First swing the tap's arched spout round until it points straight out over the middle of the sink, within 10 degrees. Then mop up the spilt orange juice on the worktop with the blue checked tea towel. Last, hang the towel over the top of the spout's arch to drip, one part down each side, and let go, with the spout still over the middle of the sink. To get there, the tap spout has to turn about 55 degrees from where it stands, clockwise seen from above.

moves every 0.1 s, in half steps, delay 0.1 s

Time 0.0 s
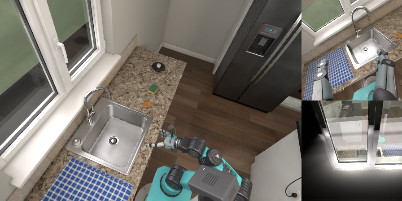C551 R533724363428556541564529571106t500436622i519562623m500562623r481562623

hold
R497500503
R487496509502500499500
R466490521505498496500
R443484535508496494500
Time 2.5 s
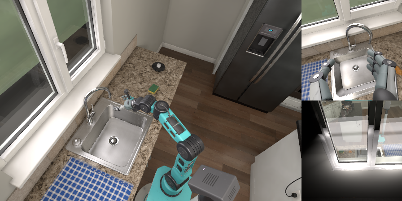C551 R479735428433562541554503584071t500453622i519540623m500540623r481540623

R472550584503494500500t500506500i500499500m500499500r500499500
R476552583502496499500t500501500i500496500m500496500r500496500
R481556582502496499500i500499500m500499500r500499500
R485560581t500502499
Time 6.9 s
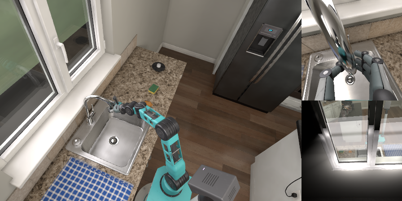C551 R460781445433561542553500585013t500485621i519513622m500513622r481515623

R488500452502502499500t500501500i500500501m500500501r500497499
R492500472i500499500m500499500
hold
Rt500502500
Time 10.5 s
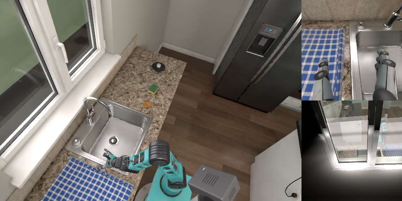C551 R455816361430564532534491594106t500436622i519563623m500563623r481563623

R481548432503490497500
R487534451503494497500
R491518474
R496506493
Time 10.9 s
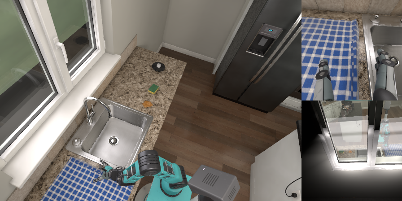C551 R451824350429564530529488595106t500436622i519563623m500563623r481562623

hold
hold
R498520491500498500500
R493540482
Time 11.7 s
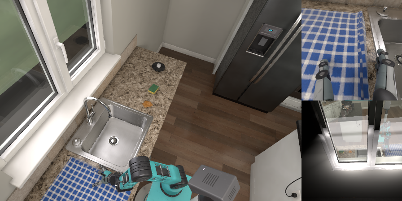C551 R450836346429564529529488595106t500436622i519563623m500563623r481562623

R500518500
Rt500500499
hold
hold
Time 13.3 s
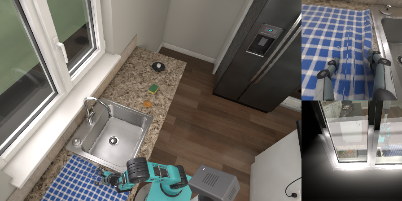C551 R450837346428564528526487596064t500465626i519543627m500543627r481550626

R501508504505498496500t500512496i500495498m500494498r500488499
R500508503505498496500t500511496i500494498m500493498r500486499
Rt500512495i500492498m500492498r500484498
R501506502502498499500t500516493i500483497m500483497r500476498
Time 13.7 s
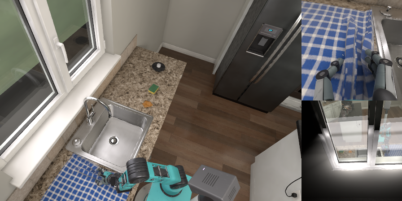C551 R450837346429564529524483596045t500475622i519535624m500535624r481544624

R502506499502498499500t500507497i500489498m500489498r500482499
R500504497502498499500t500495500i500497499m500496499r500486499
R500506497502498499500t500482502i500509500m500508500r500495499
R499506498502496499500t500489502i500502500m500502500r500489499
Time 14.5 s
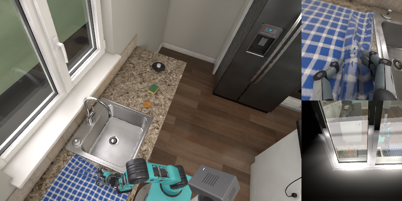C551 R450837346429564529519478596043t500472621i519529623m500529623r481529623

R500506500503496497500t500499501i500497500m500497500r500498500
R500506500505494496500t500503500i500498500m500498500r500498500
R500506500505496496500t500513497i500493499m500493499r500492499
R501506502505498496500t500521494i500488498m500488498r500487498
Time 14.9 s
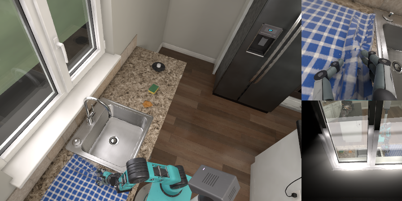C551 R450837346429564528516475596036t500476621i519526623m500527623r481527623

Rt500523492i500487497m500486497r500485497
Rt500518493i500488498m500488498r500484497
R502504499t500510497
Rt500505499i500495500m500494499r500485497
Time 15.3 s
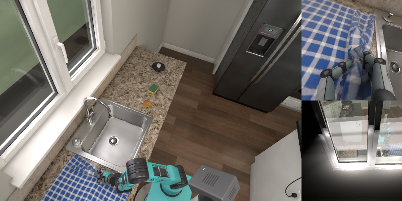C551 R450837347429564530515473595005t500495615i519513620m500515621r481522623

R502504499t500501502m500496500r500487498
R500504497t500503500i500497500m500494499r500486497
R500504497m500495499
R500502497t500510496i500494499m500491498r500484496
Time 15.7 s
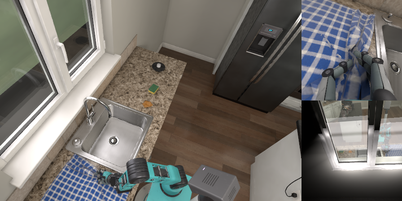C551 R450837347429564530515473595003t500495617i519510621m500513622r481517623

Rt500510495i500494498m500491497
Rt500511495i500493498m500490497r500486496
Rt500511494i500494498m500489497r500487496
R500502500t500512494i500494498m500489496
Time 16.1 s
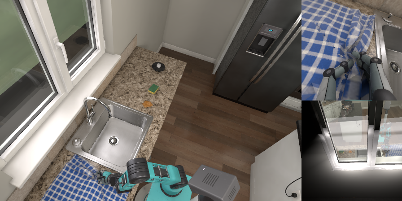C551 R450836346429564530515473595001t500497617i519506620m500513622r481512622

Rm500488496r500487496
Rt500512493i500495498
Rt500513493m500487496
Ri500496499r500489496
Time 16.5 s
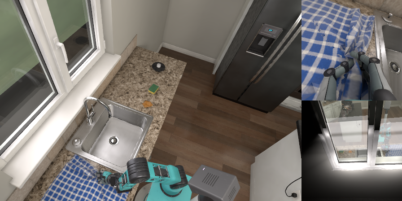C551 R450836347429564529515473595001t500498617i519503619m500513623r481510622

Rm500486495
Rr500488496
Rt500513492m500485494
Ri500498499
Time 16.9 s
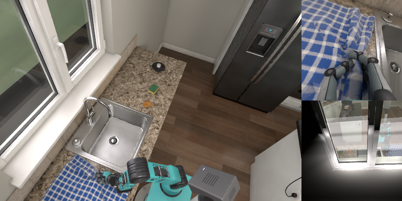C551 R450836347429564529515473595001t500498618i519501619m500514623r481509622

R502490499r500488495
R500468497
R500446500t500511493i500500501m500486495r500491496
R500434500498500501500t500506498i500503502m500489497r500494498
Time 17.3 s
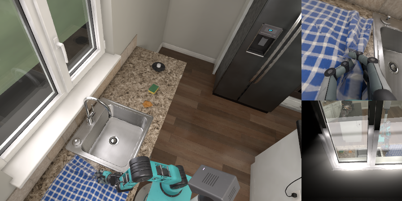C551 R450830346429564529515474595001t500498618i519500619m500514623r481507622

R500424500498498501500t500502500i500505503m500491498r500497499
R503416500498498501500t500503499r500496499
R504408499497498503500i500502501m500491497
R507402496494496505500t500508496i500499499m500490496r500494498
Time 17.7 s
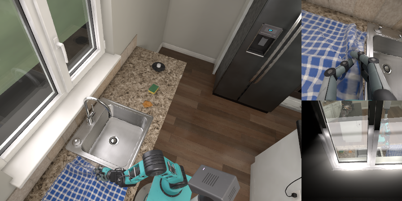C551 R451811346428564527514476596002t500496619i519505621m500513624r481507622

R509398498493496504500t500510495i500497499m500489496r500493497
R509396498493496504500t500512493i500496498m500487495r500492496
R510396497493496504500t500514492i500495498m500486494r500491496
R510396497494496505500t500516491i500495498m500485494r500490496
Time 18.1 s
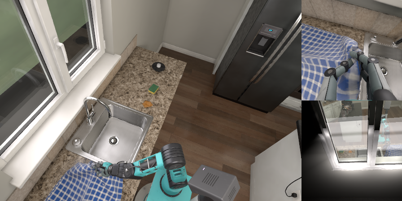C551 R453789345425563521512482598001t500496619i519502620m500512624r481506622

R509396498494496505500t500517489i500496498m500484493r500490495
R509398498493496504500r500490495
R509398498493496504500i500498499m500483493
R510396497494496505500r500490495
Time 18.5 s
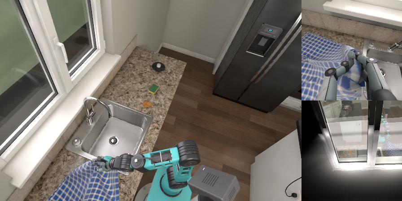C551 R455766344423561516510487599001t500497619i519498618m500513624r481505622

R513396500494498505500
R512398505494498505500
R515398508494500505500
R519398513495502507500
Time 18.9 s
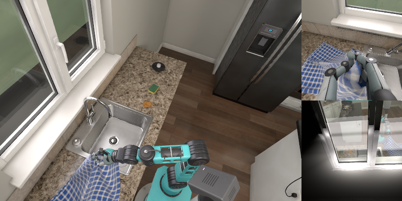C551 R459743345420559512509492599001t500497619i519497618m500513624r481505622

R521400519495502507500
R524404525497504505500
R527406529498508507500
R530408535497510508500
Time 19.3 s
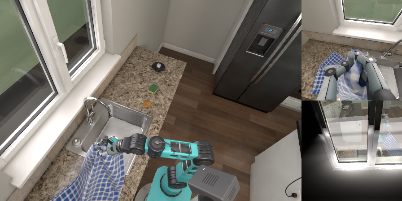C551 R464721350418555513513496599001t500497619i519497618m500513624r481505622

R532410541497510508500
R535414547499512508500
R537418550501516507500
R540422553501516507500
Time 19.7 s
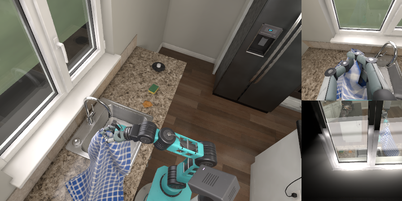C551 R472702360416550521523498597001t500497619i519497618m500513624r481505622

R541428560499518508500
R544430565501520510500
R543436566502520509500t500516490
R544440567502522509500
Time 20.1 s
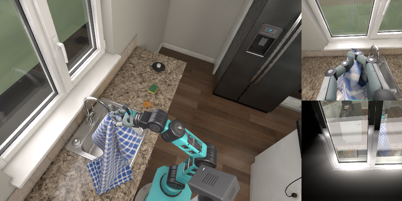C551 R482687374417545532536499593001t500497619i519497618m500513624r481505622

R540448563502520506500
R532460549502516506500
R520476533501510504500
R509490513
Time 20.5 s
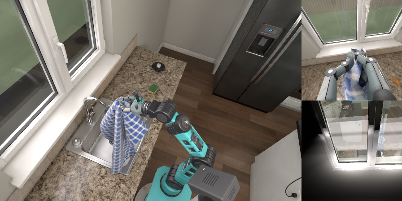C551 R489678384419541543547500588001t500497619i519497618m500513624r481505622

hold
hold
hold
hold
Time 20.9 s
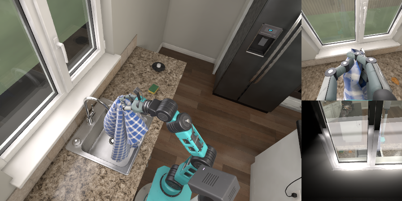C551 R489678385420541543547500588001t500498619i519497618m500513624r481506622

hold
hold
hold
hold
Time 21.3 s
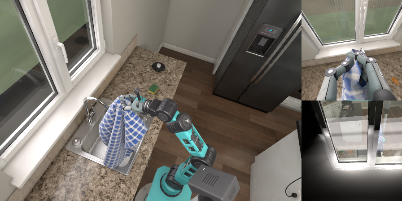C551 R489678385420541543547500588001t500498619i519497618m500513624r481506622

hold
hold
hold
hold
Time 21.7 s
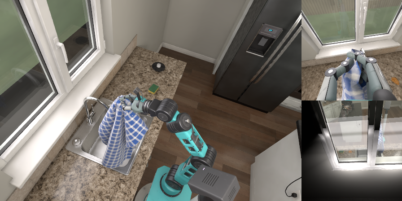C551 R489678385420541543547500588001t500498619i519497618m500513624r481506622

hold
hold
hold
hold
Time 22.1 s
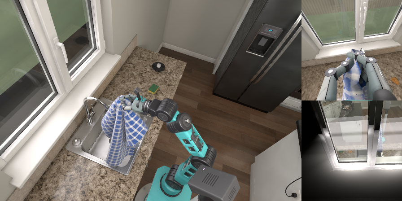C551 R489678385420541543547500588001t500498619i519497618m500513624r481506622

hold
hold
hold
hold
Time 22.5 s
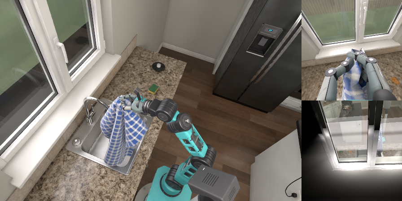C551 R489678385420541543547500588001t500498619i519497618m500513624r481506622

hold
hold
hold
hold
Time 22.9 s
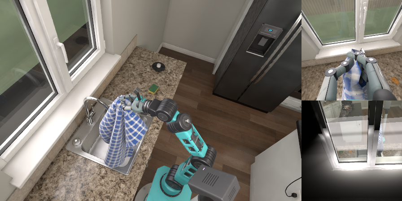C551 R489678385420541543547500588001t500498619i519497618m500513624r481506622

hold
hold
hold
hold
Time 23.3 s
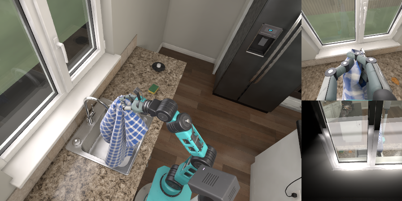C551 R489678385420541543547500588001t500498619i519497618m500513624r481506622

hold
hold
hold
hold
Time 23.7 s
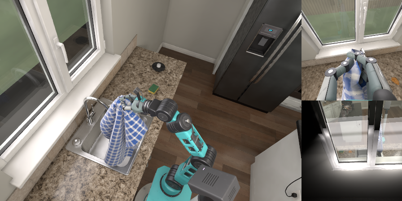C551 R489678385420541543547500588001t500498619i519497618m500513624r481506622

hold
hold
hold
hold
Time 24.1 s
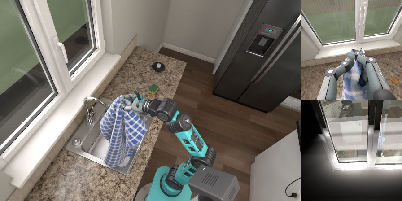C551 R489678385420541543547500588001t500498619i519497618m500513624r481506622

hold
hold
hold
hold
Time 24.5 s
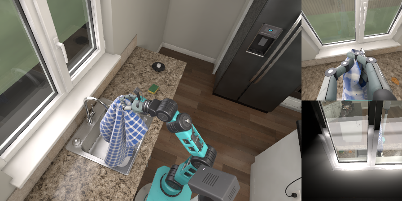C551 R489678385420541543547500588001t500498619i519497618m500513624r481506622

hold
hold
hold
hold
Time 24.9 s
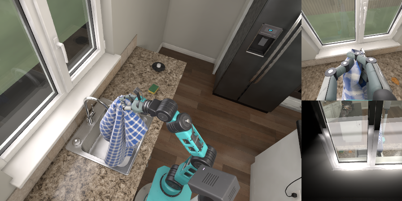C551 R489678385420541543547500588001t500498619i519497618m500513624r481506622

hold
hold
hold
hold
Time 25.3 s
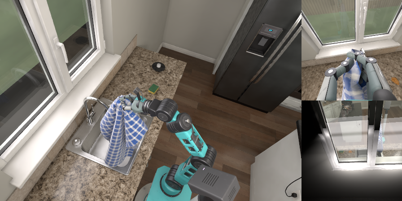C551 R489678385420541543547500588001t500498619i519497618m500513624r481506622

hold
hold
hold
hold
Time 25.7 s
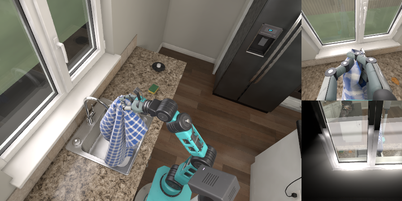C551 R489678385420541543547500588001t500498619i519497618m500513624r481506622

hold
hold
hold
R511498528503506503500
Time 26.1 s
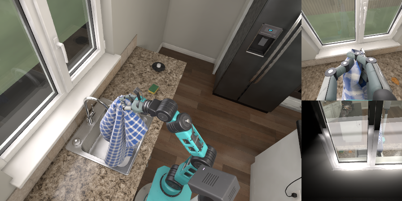C551 R489678385420541543547500588001t500498619i519497618m500513624r481506622

R522500557504510505500
R531504579504514505500
R534506595507518505500
R536506601507520505500
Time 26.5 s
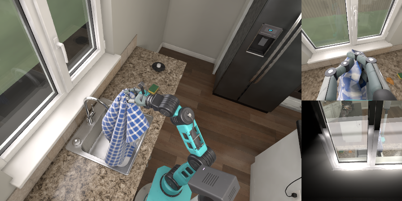C551 R495678401423536553557498582001t500498619i519497618m500513624r481505622

R539504601507520505500
R539504604508520506500
R539504601508520506500
R537504602508520506500
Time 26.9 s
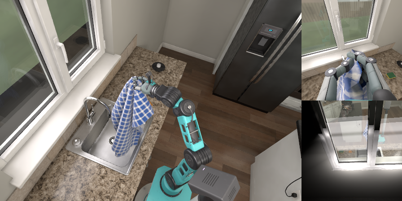C551 R503679424431530566568496573001t500498619i519497618m500513624r481505622

R537502602508520506500
R537504602508522506500
R537504599509522508500
R535504599508520506500r500489495
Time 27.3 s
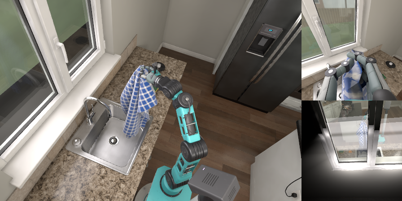C551 R512680447441522578579496561001t500498618i519497618m500513624r481506622

R536504601508520506500
R536504601508522506500
R536504601508522506500
R534510602508520506500
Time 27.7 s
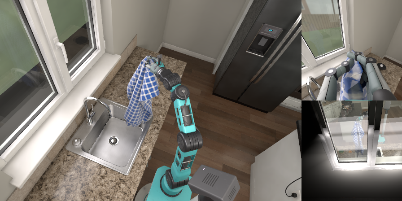C551 R520681470453516587588497548000t500498618i519497618m500514624r481505622

R536516601507520505500
R535526596504520505500
R532538591501520504500
R530554585497518503500
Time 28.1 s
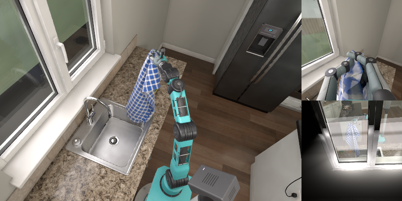C551 R528687492466512593594499534000t500498618i519497618m500514625r481505622

R527570574494514500500
R522584560490512498500
R515592545485510497500
R509600529480506496500
